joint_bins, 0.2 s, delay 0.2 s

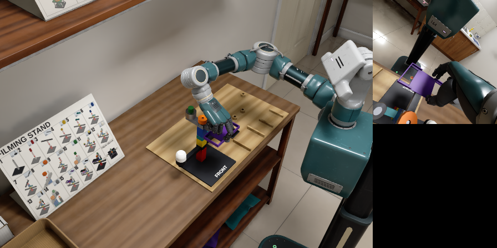R joints 97 16 -85 84 133 -102 -94, 421 51 250, 0 -1 -100, -98 19 0, 54, tips 15 12 124, 23 81 125, 6 81 126, -10 40 66, -22 39 60. Torso joints 664. Base. Camera 53 933 1179, 36 -63 -69, -87 -50 1

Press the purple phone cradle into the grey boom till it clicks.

126 131 128 130 127 128 127 111 128 129 128 128 126 128 128 126 128 128 128 128 128 128 128 128 128 128 128
